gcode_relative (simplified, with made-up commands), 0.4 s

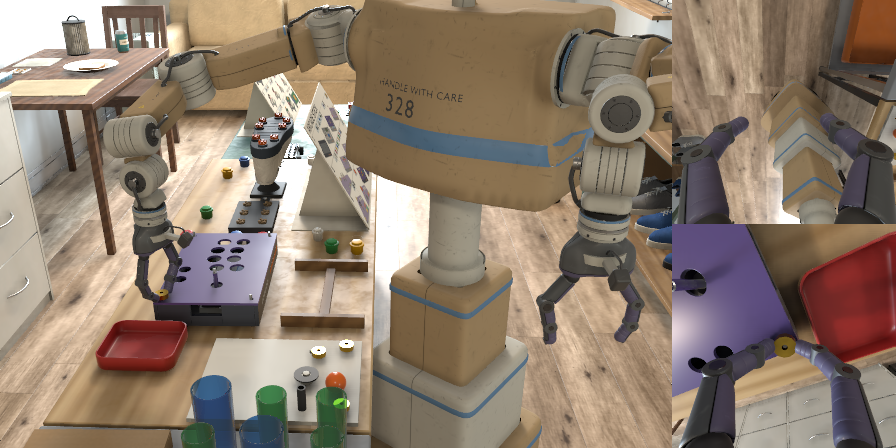R 416 -384 72, 0 0 -100, 98 19 0, 18, tips 0 -17 145, 0 18 146. L 262 362 212, 0 0 -100, 67 -75 0, 78, tips 0 48 146, 0 -47 147. Base. Camera 1068 628 749, -68 -60 -43, -65 76 -2

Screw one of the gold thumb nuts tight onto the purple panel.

T1 G91 G1 X-0.1 Y0.3 Z-0.1 A0.0 B0.0 C0.0 S36.0
T1 M100 (thumb) 0.0 -18.3 3.9
T1 M100 (index) 0.0 22.9 6.1
T2 G91 G1 X0.0 Y0.0 Z0.0 A0.0 B0.0 C0.0 S78.1
